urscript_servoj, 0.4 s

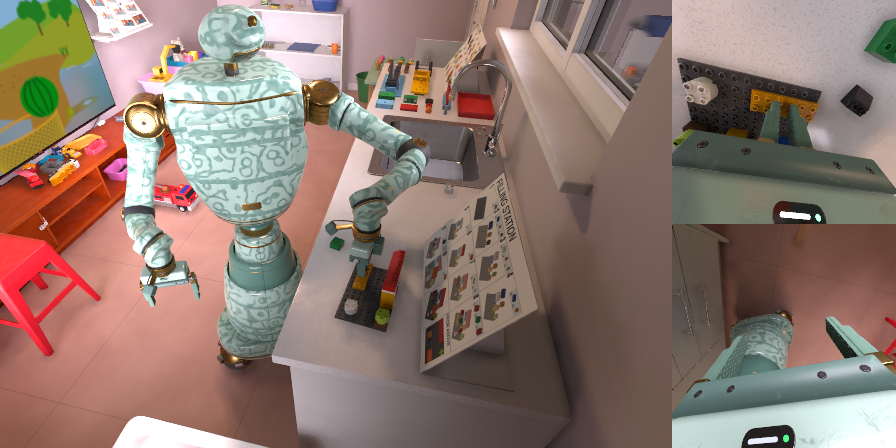R joints 10 21 -15 117 141 149 143, 362 -242 335, 0 0 -100, 0 -100 0, 110. L joints 71 50 -69 101 113 -115 -35, 482 269 467, 1 0 -100, -86 51 -1, 13. Torso joints 347. Base. Camera 1136 41 1196, -75 17 -64, 22 98 1
servoj([0.1721, 0.3589, -0.2631, 2.0425, 2.4692, 2.6054, 2.4959]) # right
rq_move(0) # right
servoj([1.2473, 0.8735, -1.2081, 1.7665, 1.9654, -2.0031, -0.6146]) # left
rq_move(225) # left
set_torso([0.347])
set_base([0.000, 0.000, 0.0000])

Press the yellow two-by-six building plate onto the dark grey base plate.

servoj([0.1763, 0.3565, -0.2652, 2.0355, 2.4684, 2.6043, 2.4957]) # right
servoj([1.1921, 0.8565, -1.1755, 1.7428, 1.9195, -1.9933, -0.6400]) # left
set_base([0.000, 0.000, 0.0002])
